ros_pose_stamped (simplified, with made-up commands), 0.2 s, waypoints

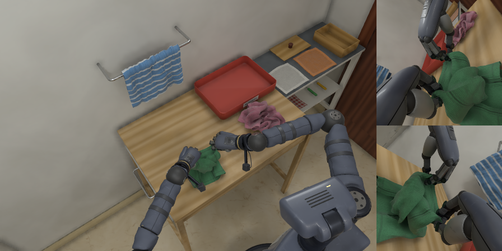R 564 -39 937, 41 0 -91, 64 71 29, 0, tips 15 48 120, 21 60 126, 4 60 125, -12 52 122, -27 55 109. L 581 84 937, 38 -14 -91, -35 89 -28, 0, tips 12 -47 121, 20 -59 126, 3 -59 125, -12 -52 122, -28 -54 109. Base. Camera -1 373 2099, 52 -26 -81, -54 -84 -8
right_pose: {position: {x: 0.5643, y: -0.0385, z: 0.9365}, orientation: {x: 0.373, y: 0.904, z: 0.079, w: 0.194}}
right_gripper: {position: 0.0000}
right_thumb: {thumb_x: 0.0151, thumb_y: 0.0478, thumb_z: 0.1202}
right_index: {index_x: 0.0209, index_y: 0.0598, index_z: 0.1259}
right_middle: {middle_x: 0.0044, middle_y: 0.0597, middle_z: 0.1254}
right_ring: {ring_x: -0.0124, ring_y: 0.0525, ring_z: 0.1218}
right_little: {little_x: -0.0271, little_y: 0.0548, little_z: 0.1091}
left_pose: {position: {x: 0.5813, y: 0.0839, z: 0.9366}, orientation: {x: -0.205, y: 0.957, z: -0.110, w: 0.174}}
left_gripper: {position: 0.0000}
left_thumb: {thumb_x: 0.0116, thumb_y: -0.0475, thumb_z: 0.1207}
left_index: {index_x: 0.0205, index_y: -0.0589, index_z: 0.1256}
left_middle: {middle_x: 0.0033, middle_y: -0.0590, middle_z: 0.1250}
left_ring: {ring_x: -0.0124, ring_y: -0.0523, ring_z: 0.1220}
left_little: {little_x: -0.0277, little_y: -0.0537, little_z: 0.1095}
base: {forward: 0.0000, left: 0.0000, turn_left: 0.000}

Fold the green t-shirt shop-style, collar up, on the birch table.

right_pose: {position: {x: 0.5454, y: -0.0284, z: 0.9274}, orientation: {x: 0.374, y: 0.897, z: 0.086, w: 0.219}}
right_thumb: {thumb_x: 0.0203, thumb_y: 0.0770, thumb_z: 0.1013}
right_index: {index_x: 0.0196, index_y: 0.0333, index_z: 0.1135}
right_middle: {middle_x: 0.0041, middle_y: 0.0470, middle_z: 0.1200}
right_ring: {ring_x: -0.0124, ring_y: 0.0529, ring_z: 0.1218}
left_pose: {position: {x: 0.5648, y: 0.0927, z: 0.9261}, orientation: {x: -0.196, y: 0.953, z: -0.118, w: 0.200}}
left_thumb: {thumb_x: 0.0205, thumb_y: -0.0782, thumb_z: 0.1015}
left_index: {index_x: 0.0200, index_y: -0.0336, index_z: 0.1136}
left_middle: {middle_x: 0.0050, middle_y: -0.0473, middle_z: 0.1198}
left_ring: {ring_x: -0.0124, ring_y: -0.0524, ring_z: 0.1219}
left_little: {little_x: -0.0276, little_y: -0.0537, little_z: 0.1095}
base: {forward: 0.0002, left: 0.0000, turn_left: 0.000}
